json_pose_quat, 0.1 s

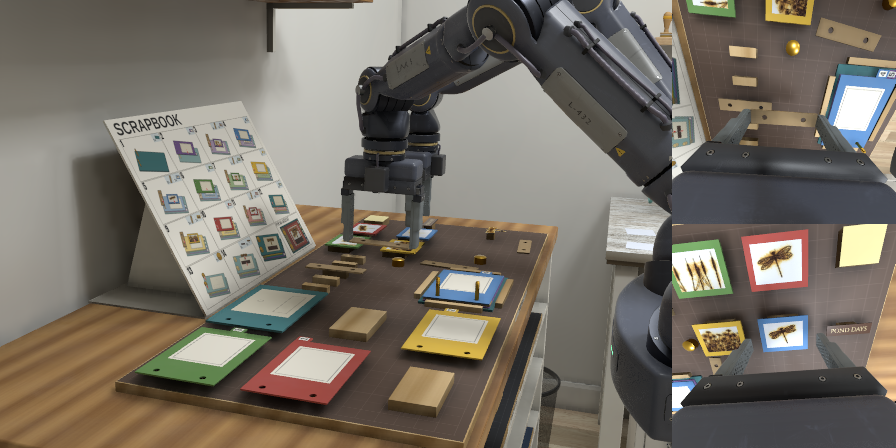R 535 -284 64, 0 0 -100, 1 -100 0, 92. L 528 -19 82, 1 0 -100, -100 -1 -1, 95. Base. Camera 190 1128 374, 33 -92 -22, -94 -34 1
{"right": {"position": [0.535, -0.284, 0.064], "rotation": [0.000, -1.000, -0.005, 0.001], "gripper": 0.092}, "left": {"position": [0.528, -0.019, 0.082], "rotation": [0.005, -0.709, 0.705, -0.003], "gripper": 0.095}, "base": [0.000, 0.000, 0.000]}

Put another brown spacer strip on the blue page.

{"left": {"position": [0.477, 0.008, 0.083], "rotation": [0.003, -0.709, 0.705, 0.000], "gripper": 0.085}}
